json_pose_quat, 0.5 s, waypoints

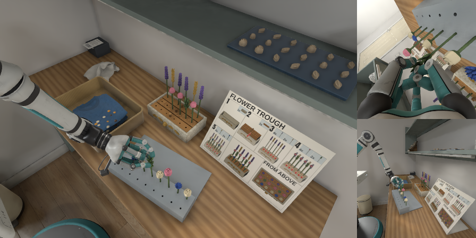R 572 -171 183, 47 -81 -35, 86 50 0, 24, tips 0 -13 148, -11 3 116, 14 20 147, -13 19 146, 21 7 90. Base. Camera 379 -506 847, 46 46 -76, 72 -69 2
{"arm": {"position": [0.572, -0.171, 0.183], "rotation": [0.493, 0.409, 0.713, -0.286], "gripper": 0.024, "thumb": [0.000, -0.013, 0.148], "index": [-0.011, 0.003, 0.116], "middle": [0.014, 0.020, 0.147], "ring": [-0.013, 0.019, 0.146], "little": [0.021, 0.007, 0.090]}, "base": [0.000, 0.000, 0.000]}

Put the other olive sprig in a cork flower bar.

{"arm": {"position": [0.575, -0.170, 0.238], "rotation": [0.496, 0.406, 0.711, -0.290], "gripper": 0.010, "thumb": [0.000, -0.008, 0.146], "index": [-0.013, 0.004, 0.112], "middle": [0.013, 0.017, 0.145], "ring": [-0.012, 0.016, 0.145], "little": [0.020, 0.007, 0.094]}}
